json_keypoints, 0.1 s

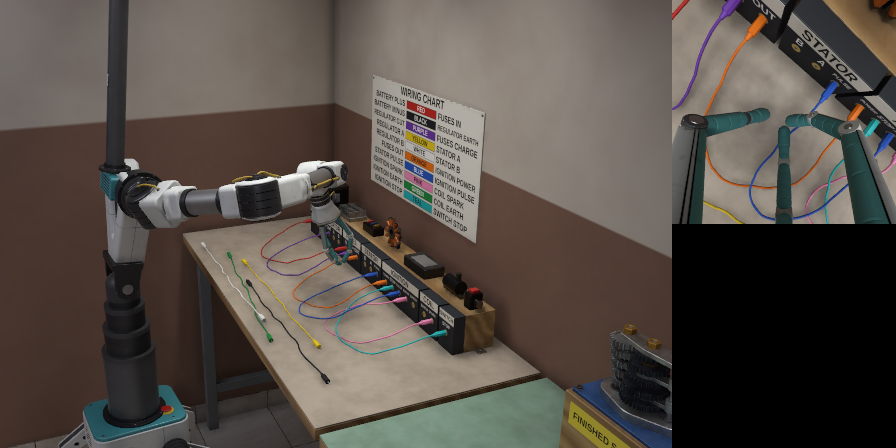R 590 -300 99, 31 -1 -95, 7 -100 4, 16, tips 0 -26 199, 8 5 199, -7 4 199. Base. Camera -430 -2183 997, 44 83 -34, 88 -47 0
{"arm": {"points": [553.5, -298.7, 212.7, 589.1, -282.0, 97.9, 591.7, -318.1, 99.2], "thumb": [0.0, -26.4, 199.3], "index": [7.5, 4.6, 199.4], "middle": [-7.2, 4.2, 199.4]}, "base": [0.0, 0.0, 0.000]}

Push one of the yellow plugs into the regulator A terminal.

{"arm": {"points": [509.9, -240.4, 209.6, 537.3, -209.3, 95.5, 553.6, -241.8, 96.3], "thumb": [0.0, -26.4, 199.1], "index": [7.2, 3.9, 199.4], "middle": [-7.2, 3.9, 199.6]}}
